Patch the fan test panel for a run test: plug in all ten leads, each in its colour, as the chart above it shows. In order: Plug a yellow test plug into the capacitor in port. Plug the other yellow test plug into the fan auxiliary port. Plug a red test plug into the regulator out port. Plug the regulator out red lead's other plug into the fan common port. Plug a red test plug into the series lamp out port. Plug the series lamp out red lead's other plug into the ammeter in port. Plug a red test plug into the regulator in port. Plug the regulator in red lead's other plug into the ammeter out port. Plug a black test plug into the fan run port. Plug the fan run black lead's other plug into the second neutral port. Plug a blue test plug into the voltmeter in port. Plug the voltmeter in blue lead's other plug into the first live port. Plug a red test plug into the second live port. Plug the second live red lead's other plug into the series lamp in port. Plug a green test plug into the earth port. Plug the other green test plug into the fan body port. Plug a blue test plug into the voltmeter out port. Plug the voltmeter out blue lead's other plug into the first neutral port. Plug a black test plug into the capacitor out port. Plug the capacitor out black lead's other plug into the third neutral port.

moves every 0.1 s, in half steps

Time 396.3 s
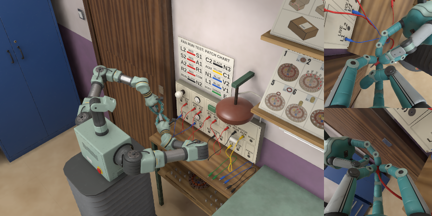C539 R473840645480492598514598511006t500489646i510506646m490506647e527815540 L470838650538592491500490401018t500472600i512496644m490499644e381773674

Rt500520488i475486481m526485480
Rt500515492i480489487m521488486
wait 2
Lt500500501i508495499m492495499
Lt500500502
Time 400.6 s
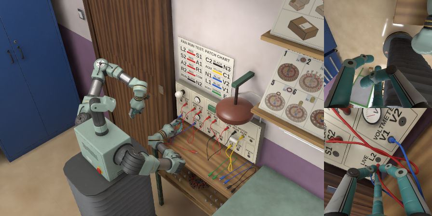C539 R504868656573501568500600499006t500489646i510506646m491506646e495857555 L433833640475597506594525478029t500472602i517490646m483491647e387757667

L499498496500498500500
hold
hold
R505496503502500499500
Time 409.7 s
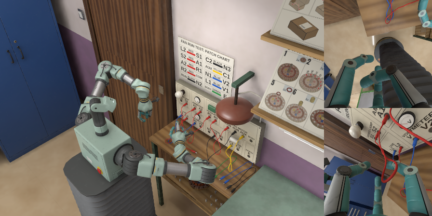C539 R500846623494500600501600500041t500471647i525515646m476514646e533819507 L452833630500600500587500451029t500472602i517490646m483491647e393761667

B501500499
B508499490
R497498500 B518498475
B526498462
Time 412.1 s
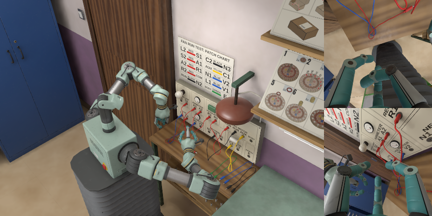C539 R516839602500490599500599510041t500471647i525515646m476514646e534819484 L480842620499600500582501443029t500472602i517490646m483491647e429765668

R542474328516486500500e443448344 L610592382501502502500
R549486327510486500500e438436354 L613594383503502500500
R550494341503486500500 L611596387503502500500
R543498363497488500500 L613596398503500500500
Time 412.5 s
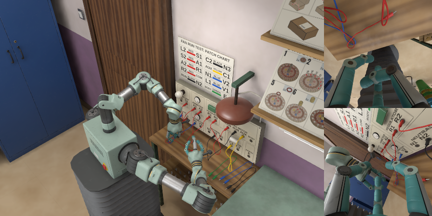C539 R524836577494484599499599516041t500471647i525515646m476514646e525811461 L497857603497600502582503443029t500472602i517490646m483491647e450775653

R529498403496490501500 L615600428
R517498439 L617600465503500500500
R507498471 L613592518
L605578558
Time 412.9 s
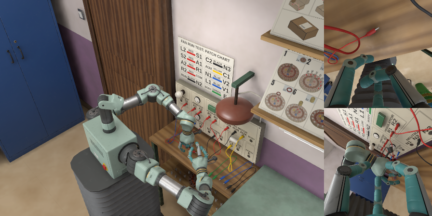C539 R527837567491486599498599514041t500471647i525515646m476514646e520806452 L515872597496600503582505443029t500472602i517490646m483491647e464788638

L584554576500500500500
L558532574
L533514553
L516504531502500499500
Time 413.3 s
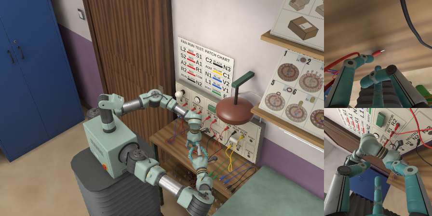C539 R527837567491486599498599514041t500471647i525515646m476514646e520806452 L524877607495600502582505443029t500472602i517490646m483491647e466795634

hold
L499498506
hold
hold
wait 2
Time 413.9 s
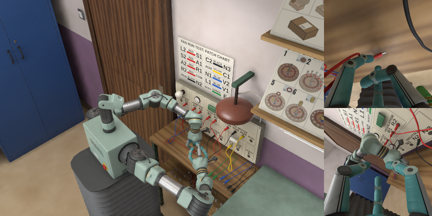C539 R527837567491486599498599514041t500471647i525515646m476514646e520806452 L525878608495600503582505443029t500472602i517490646m483491647e466796633

L496496501
R496498501
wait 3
L500508497
L505522491
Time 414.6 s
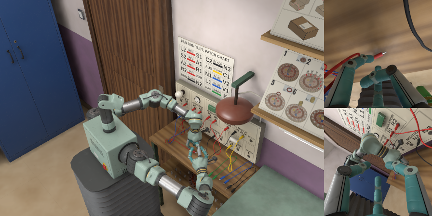C539 R527837567491486599498599514041t500471647i525515646m476514646e520806452 L525878608496600503582505443029t500472602i517490646m483491647e466795634

L510540487500502500500
L512552483
L511548485
L507538489
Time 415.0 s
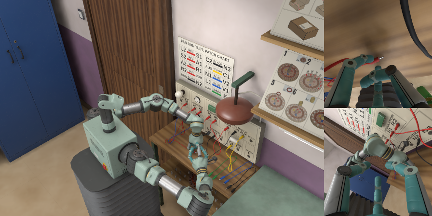C539 R527837567491486599498599514041t500471647i525515646m476514646e520806452 L527885606495600503581506442029t500472602i517490646m483491647e468801629

hold
hold
hold
R497496503 L496502501i499501501
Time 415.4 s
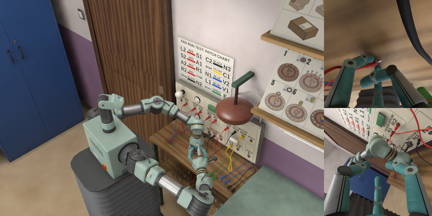C539 R527837567491486599498599514041t500471647i525515646m476514646e520806452 L527887605495600503581506442028t500472602i517490646m484491646e468803628

Lm500499501
Li498501501
Li492505500m508504500
L497502500499500498500i483510490m517509490
L496504498i485509491m515508491
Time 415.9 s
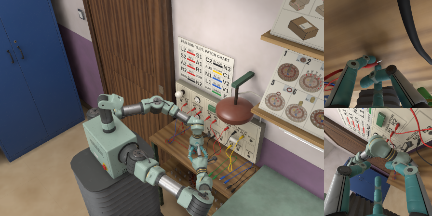C539 R527837568491486599498599514041t500471647i525515646m476514646e520806452 L528887606496600503581506442020t500472602i511494646m488494646e468803628

Li491504494m510504493
Li492499497m509500496
hold
Lt500500499i492499497
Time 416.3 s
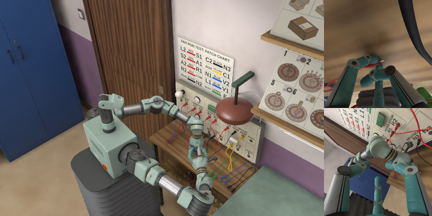C539 R527837568491486599498599514041t500471647i525515646m476514646e520806452 L528887605496600503581505442018t500472602i511497644m489497644e468803628

Lt500500498
Li492499497
hold
hold
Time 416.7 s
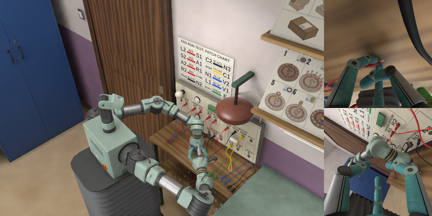C539 R527837567491486599498599514041t500471647i525515646m476514646e520806452 L528887605496600503581505442018t500472600i512497644m489497644e468803628

hold
hold
L496496501
L496490501
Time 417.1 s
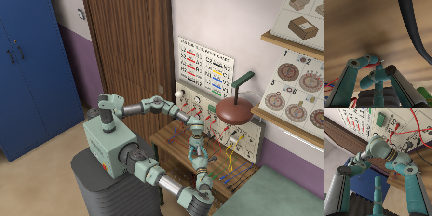C539 R527837567491486599498599514041t500471647i525515646m476514646e520806452 L528887605496600503581505442018t500472600i512497644m489497644e468803628

L494480499
L490460488
L480444470
L459434448498492501500
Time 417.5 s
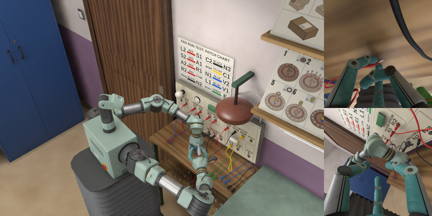C539 R527837568491486599498599514041t500471647i525515646m476514646e520806452 L527884604496600503581505442019t500472600i512496644m489497644e468800629

L435428431497480500500
L412422438492458499500
L397414458489438499500
L397412495485420497500
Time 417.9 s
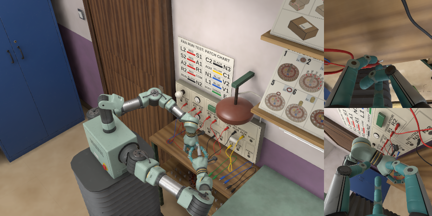C539 R527837567491486599498599514041t500471647i525515646m476514646e520806452 L517873595497600500589503455019t500472600i512496644m489497644e465791635

L402414526482410497500
R492498506502500499500 L413422554482402494500
R484498516503500500500 L422426572481400493500
R464498541507500499500 L428432583481400493500
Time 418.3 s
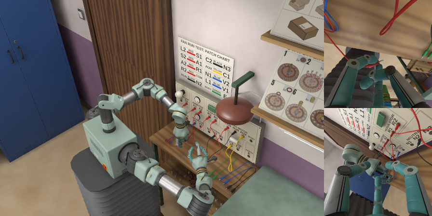C539 R526837568491485599498599514041t500471647i525515646m476514646e520806452 L504861600502600491600498501018t500472600i512496644m489497644e453785653

R441496570510500500500 L431434586482400491500
R415496601513500500500 L432438590484400490500
R398496624511500501500e554572612 L433442595485400489500
R385496637510500502500e553584630 L432448600489400486500
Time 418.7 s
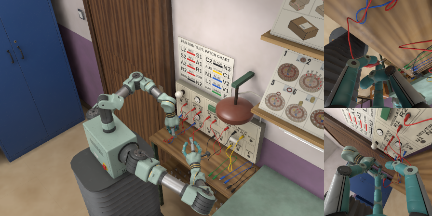C539 R517836580491480598498598520041t500471647i525515646m476514646e526813462 L494852613514598486586495550019t500472600i512496644m489497644e436784669

R379496642507500502500e547590648 L433452605492400484500
R376496645503500500500e539588663 L433456607493400482500
R374496643499500498500e529582676 L433458610496400483500
R376494645493500498500e521566688 L433458610496400483500
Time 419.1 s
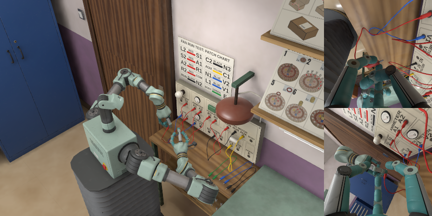C539 R499836602491476597497597523041t500471647i525515646m476514646e532826485 L485845629528596493550492586019t500472600i512496644m489497644e416783679

R377496643487500497500e510552697 L435460606497404481500
R388500637485500497500e499536693 L443466594497414484500
R404508629485500497500e489526678 L455472577498430486500
R430520613487500497500e481522646 L470480551498452491500
